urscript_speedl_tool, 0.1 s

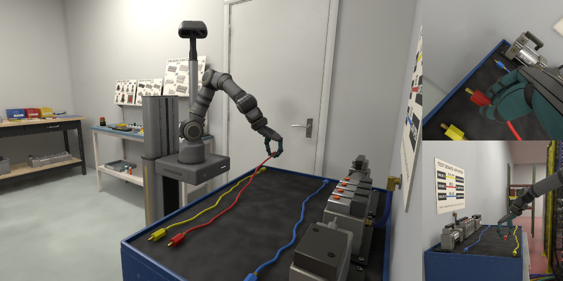R 239 239 901, 7 98 21, 81 7 -59, 10, tips 12 27 105, 18 50 106, 4 49 105. Base. Camera 324, 0 20 98, 100 0 0

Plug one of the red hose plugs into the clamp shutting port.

speedl(in_tool([0.000, -0.014, -0.006, 0.00, 0.00, 0.00]), a=5)
rq_move(255)
set_thumb([0.000, 0.000, 0.000])
set_index([0.000, 0.000, 0.000])
set_middle([0.000, 0.000, 0.000])
set_base([0.029, 0.004, 0.00])
